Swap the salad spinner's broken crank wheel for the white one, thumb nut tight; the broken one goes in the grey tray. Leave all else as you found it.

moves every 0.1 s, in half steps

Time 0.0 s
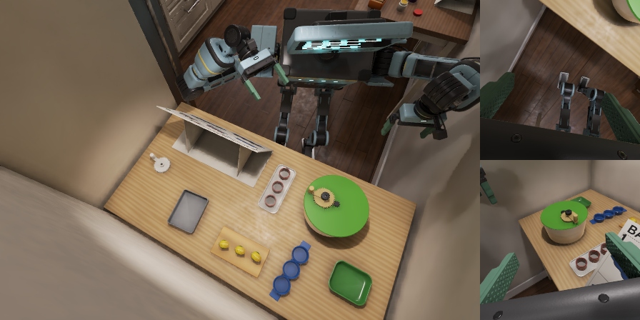C565 R517675392553538424420493441110e435709432 L622693359500600500401500513110e681671396

hold
R481496491504508501500 L492500494498502501500
R450488479510522499500 L481500487496508501500
R427482472515532500500 L469500480496512501500
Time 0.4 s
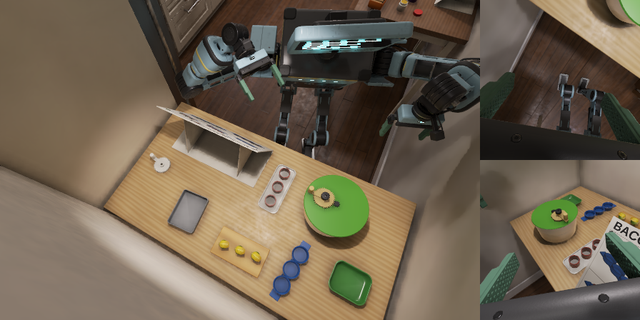C565 R510674389545542421414496449110e434708434 L619693357499600498401500517110e680670395

R421482472515534500500 L463500474494514502500
R422482471516534499500 L460500470492514502500
R420482470517534501500 L457500469492516502500
R421480472515534502500e497464520 L457500469492516502500
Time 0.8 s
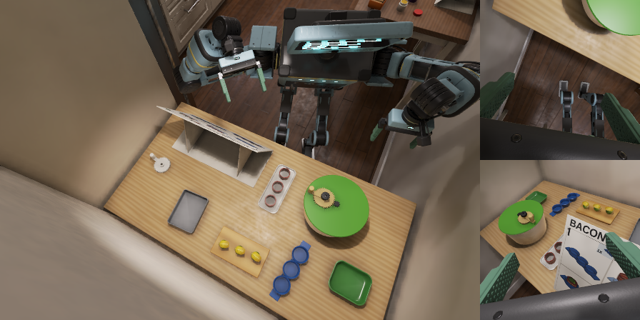C565 R493670383524552418404500471110e433703436 L610693351498600494404499528110e673670391

R421482472515536502500e493464525 L455500470492516502500
R421482474515536500500e496464522 L456500471490516503500
R421482474516534499500e501462516 L458500471492518502500
R423480473516534499500e503458516 L459500468493516504500
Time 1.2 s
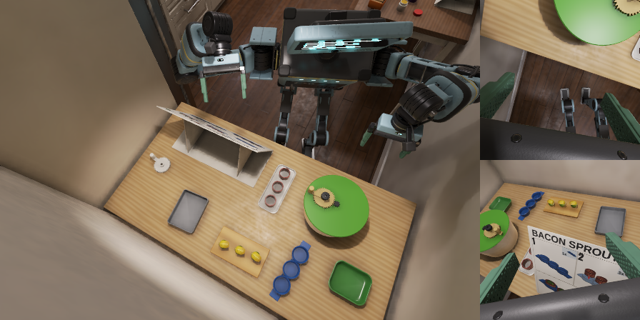C565 R476666377504562422400502497110e432695441 L601693345495599489408499540110e666669387

R424480475515534502500e506462507 L460500472492514502500
R424480477515534502500e510470493 L465500475492512502500
R426482476515532500500 L471498479494512502500
R447488483511524501500 L481500487496508501500
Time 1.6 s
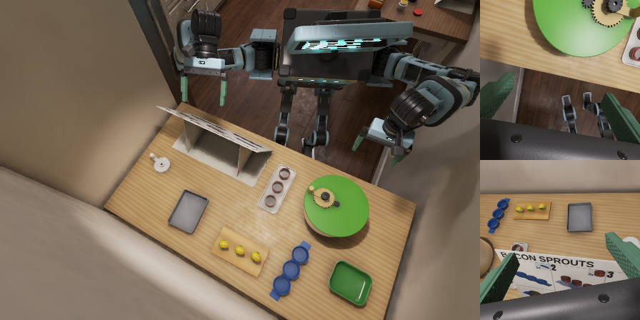C565 R460663372486571431402501521110e435687440 L594693340492599485412500548110e660669385

R477494492 L492500494
hold
hold
hold
hold
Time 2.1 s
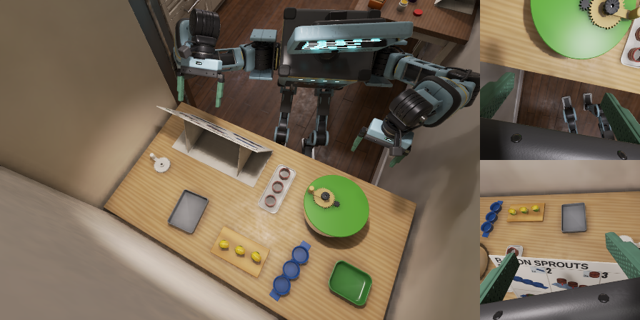C565 R459662372483571432403500523110e435686439 L593693339492598485412500548110e659669384

hold
R500494500 L501494502
R500482500e503486497 L499482502e497504490
R501470502498500501500e502474499 L499470502e493502485
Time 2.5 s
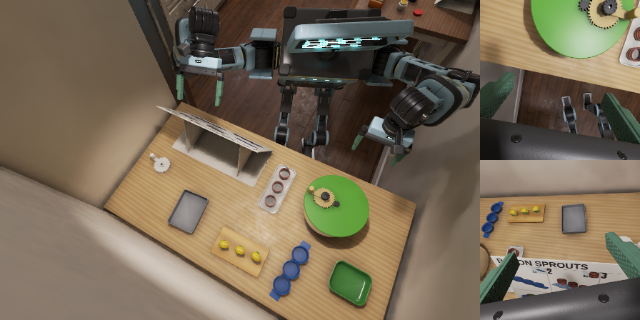C565 R458659372483571431403500523110e436685438 L593690340492598484412500548110e658669384

R502462501e502466501 L500464500e493492490
R501456502e506460498 L502458499500500500500e489484493
R500448500e509454495 L500446500e486478494
R500452500e506456498 L500450500e488474495
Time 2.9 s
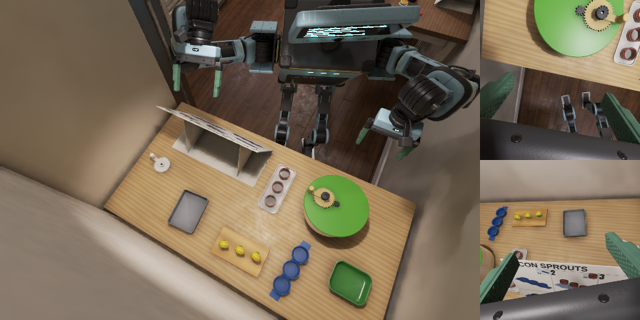C565 R459649372483570431403500523110e437676438 L593680340491598484412500548110e656666382

R500456500e503456503 L498456501e491470498
R500454500e505456503 L500454500498500501500e492468500
R501458502e504462501 L500458500e494472500
R501462502e502466501 L500464500e494472500
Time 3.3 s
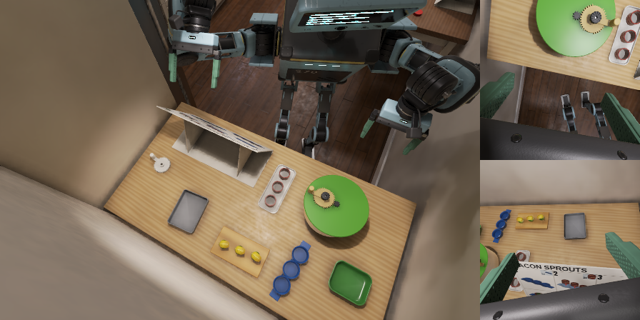C565 R459641372483570431403500523110e438667438 L593671340491598484412500548110e654660382

R500464500e501464504 L500464500e494470500
R500460500e503460503 L501458502e492468502
R501460502498500501500e503464503 L501462502e492468502
R501464502e501468502 L501466502e494472502
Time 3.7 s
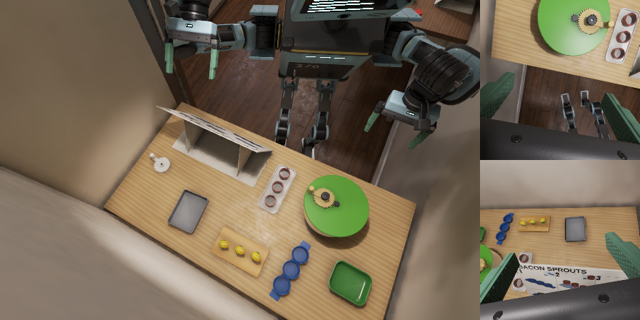C565 R459632373483570430403500523110e439659439 L593662340491598484412500548110e653653382

R501458502e503460503 L500458500e492466502
R500456500e502456506 L500454500e493460506
R501452502e504454507 L501452502e492458507
R501456502e502456508 L500456500498500499500e494460508
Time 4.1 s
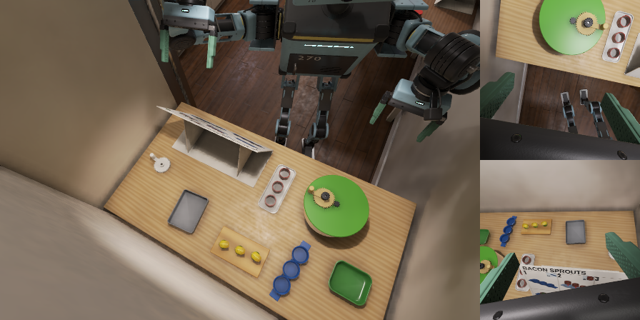C565 R459622373483570430403500523110e439650440 L594652341491598483412500548110e651645383

R501456502e503456510 L498456501e493458511
R501454502e503454511 L500456500e493456512
R501454502e504452513 L501454502e492456515
R500456500e505452515 L501456502e490456516
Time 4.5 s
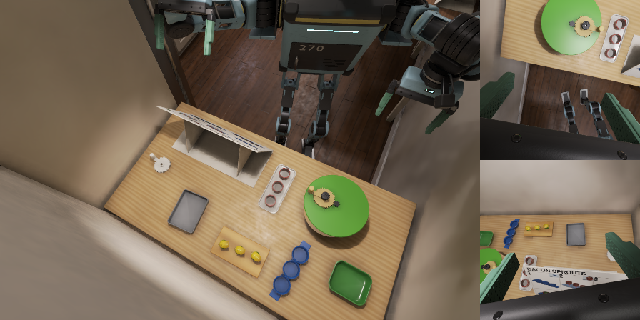C565 R459613373483570430403500523110e440640442 L594644341492598483412501548110e649636386

R499464498e505460515 L500464500e490464516
R499470498e506466513 L499474498e488470514
R499474496e505466517 L499474496e487468519
R498484494e504472520 L499486496502500501500e487472520
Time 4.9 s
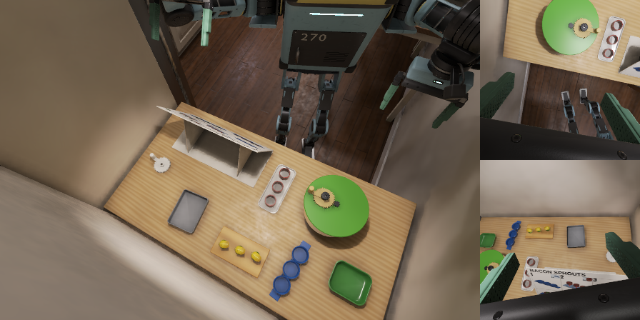C565 R459606373483570430403500523110e441631445 L593636340491598483412501548110e647628389

R500498492502500499500e505486509 L500500494e489488512
R500506492 L500508494502500499500
R500508492502500499500 L499510496
hold
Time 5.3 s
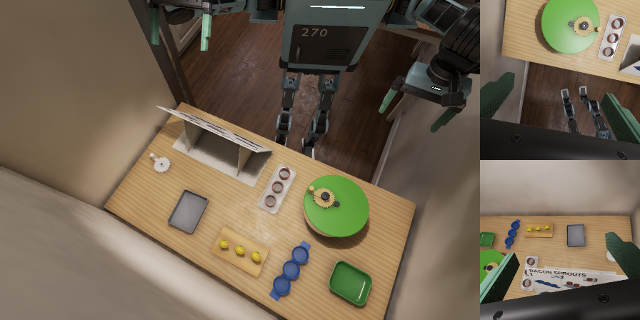C565 R459608371483571432403500523110e442630446 L593639339492599485412500548110e645627391

hold
hold
L483514513498510499460e511498501
L465534521496522499460e520500503
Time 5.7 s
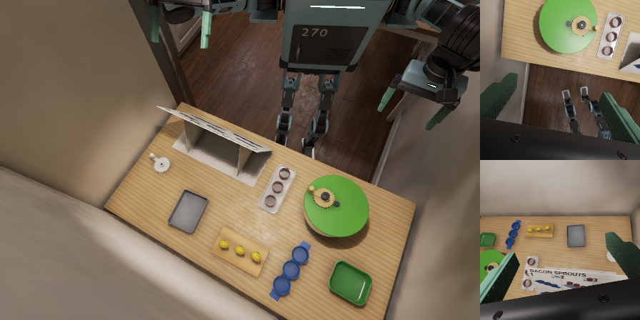C565 R459607371483571431403500523110e442630446 L591640341491598484415501553096e646627391

L456546528496528499460e520500503
L453544533496530499461e516498504
L452550535495530497500e508510498
L452550533493530498500e500520494
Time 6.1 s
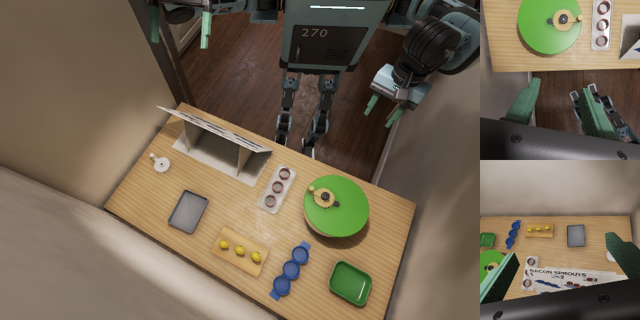C565 R459607372483571431403500523110e442630446 L582649347489598483427504568049e649628391

L456544528496528499500
L463534524496524499500
L479522515
L492506507
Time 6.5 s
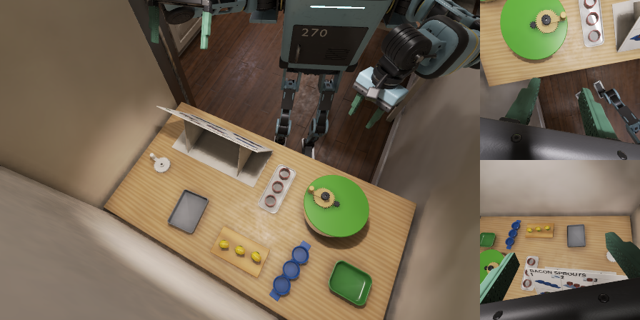C565 R459607371484571431403500523110e442630446 L574657352488597481439507579049e648632390

hold
hold
B501500501
B505497508
B515492521
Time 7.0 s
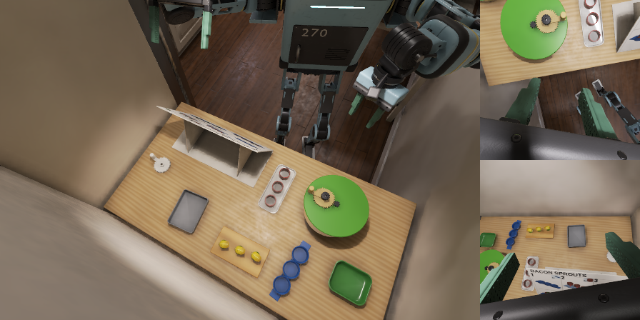C565 R459606370484571431403500523110e442630444 L575657352487597481438507578049e648632390

B526487537
B536483551
B543479562
B548477569
